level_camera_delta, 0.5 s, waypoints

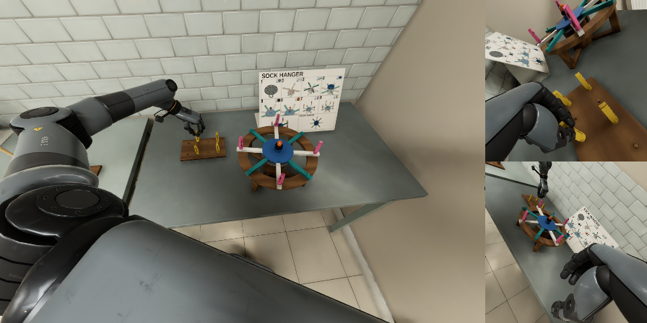R 521 292 130, 0 100 1, -53 0 85, 38, tips 17 20 124, 26 74 124, 6 74 124, -13 40 67. L -224 560 569, -2 100 0, -99 -2 -12, 1, tips 17 -39 123, 24 -54 124, 6 -58 124, -13 -40 58. Base. Camera 1444, 0 81 58, 100 0 0

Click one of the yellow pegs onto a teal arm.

R500500500500500500501t500499500i500500500m500500500r500500500 L533420497500493499499t501483494i499506498m500510496r500498498 B500500500
